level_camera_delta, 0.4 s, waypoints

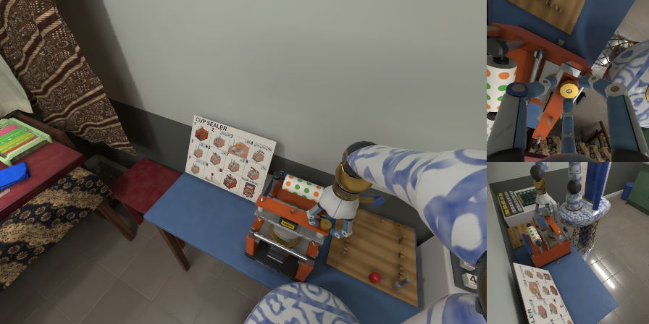R 233 547 289, 0 100 0, -53 0 -85, 40, tips 0 -28 147, 24 14 147, -24 14 147. Base. Camera 1604, 0 72 69, 100 0 0

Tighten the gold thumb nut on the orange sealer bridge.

R500501500500501500492t500506500i495497500m505497500 B500500500
